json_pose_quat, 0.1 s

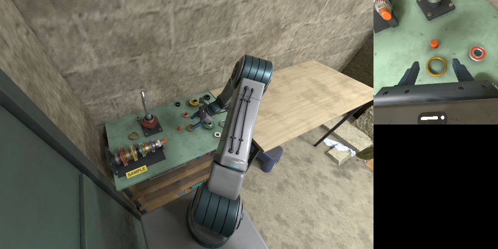R 539 -174 56, 27 65 -71, 92 -39 0, 72. Camera -6 117 747, 60 -28 -75, -42 -91 0
{"arm": {"position": [0.539, -0.174, 0.056], "rotation": [0.213, -0.771, -0.509, -0.318], "gripper": 0.072}}

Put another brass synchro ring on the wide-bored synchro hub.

{"arm": {"position": [0.541, -0.169, 0.045], "rotation": [0.212, -0.771, -0.509, -0.318]}}
